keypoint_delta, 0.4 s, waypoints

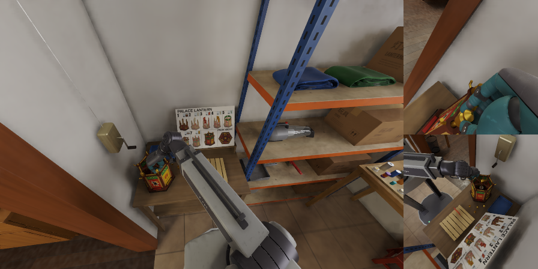R -240 650 392, -1 100 0, -97 0 -25, 4, tips 14 40 121, 24 62 123, 6 55 121, -8 29 67, -16 30 58. Base. Camera 880, 0 70 72, 100 0 0

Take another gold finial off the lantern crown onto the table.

R500490500496500499504500501t503517491i497486496m501496498r500500496l500501499 B500500500
